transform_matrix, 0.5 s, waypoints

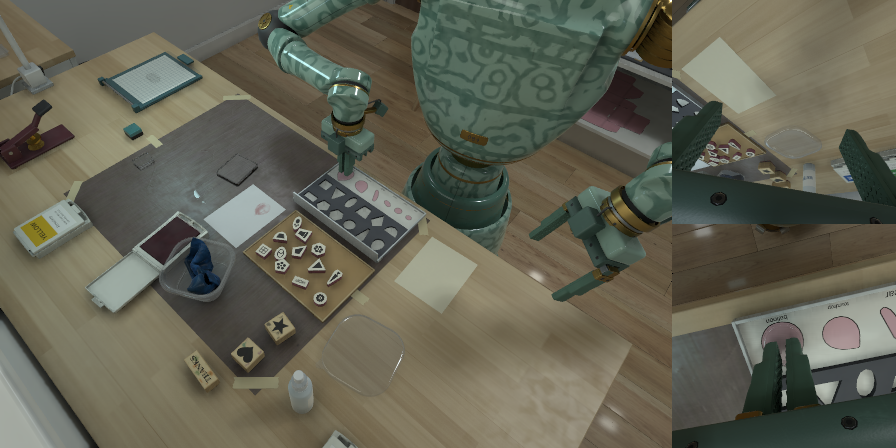R 302 -236 25, 1 1 -100, 26 97 1, 6. L 467 196 177, 21 -36 -91, 86 50 0, 100. Base. Camera 951 60 753, -54 -26 -80, -46 89 2
right matrix: -0.967 0.255 0.010 0.302 0.256 0.967 0.008 -0.236 -0.008 0.010 -1.000 0.025; gripper: 0.006
left matrix: -0.457 0.865 0.208 0.467 0.788 0.502 -0.356 0.196 -0.413 0.001 -0.911 0.177; gripper: 0.100
base: 0.000 0.000 0.000

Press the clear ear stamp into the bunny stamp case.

right matrix: -0.987 0.161 0.009 0.344 0.161 0.987 0.009 -0.309 -0.008 0.010 -1.000 0.048; gripper: 0.038
left matrix: -0.450 0.869 0.207 0.467 0.789 0.495 -0.364 0.196 -0.419 -0.001 -0.908 0.177
